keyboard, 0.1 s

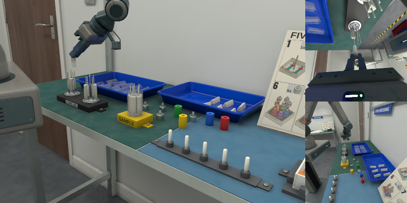R -264 136 919, -69 69 22, -36 -7 -93, 11. Base. Camera 304, 1 31 95, 100 -2 0

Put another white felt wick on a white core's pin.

> f2 k1 q1 x1
